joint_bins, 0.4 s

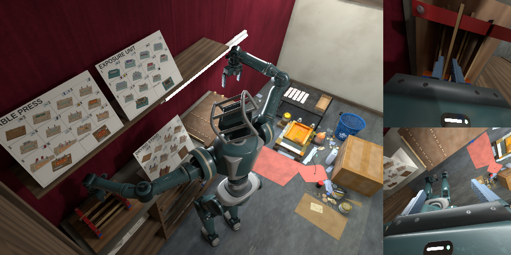R joints 162 35 -129 84 -38 109 -143, 372 -238 498, 0 0 -100, 0 -100 0, 110. L joints 78 89 -80 49 -89 88 -112, 292 746 129, 0 0 -100, -95 -30 0, 19. Torso joints 423. Base. Camera -525 638 1430, 57 -36 -74, -55 -84 -1

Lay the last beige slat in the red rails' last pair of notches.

128 128 128 128 128 128 128 255 131 159 137 205 125 142 153 48 128 128 128 128
